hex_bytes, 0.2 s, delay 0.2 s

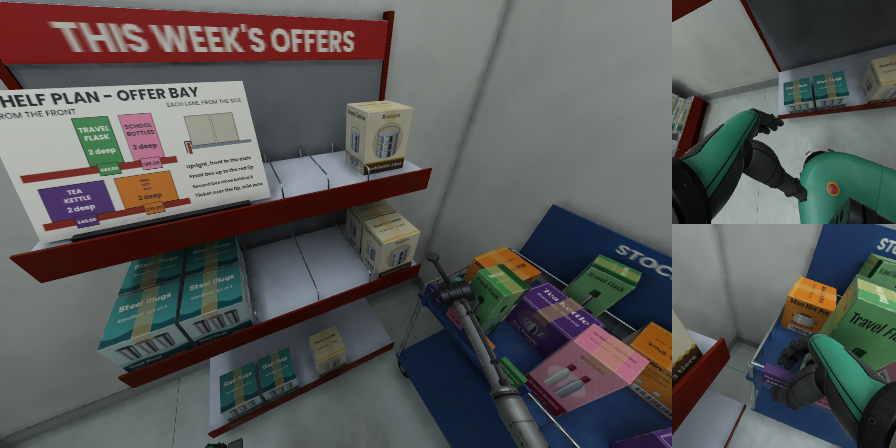R 339 624 444, -16 91 37, 92 0 40, 34, tips 15 22 125, 24 71 125, 6 71 125, -10 40 66, -22 39 60. L -257 803 64, 31 95 -4, 71 -26 -66, 96, tips 15 12 123, 21 -106 124, 4 -106 125, -12 -107 122, -28 -104 102. Base. Head 0 36. Camera 1429, 0 61 79, 100 0 0

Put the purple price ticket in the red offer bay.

800800800800800800B4E7FF84F8007FF7CC8038017C9801800800800800800800800800800800800800000800800800800800800800800800800800800800800800800800800800800
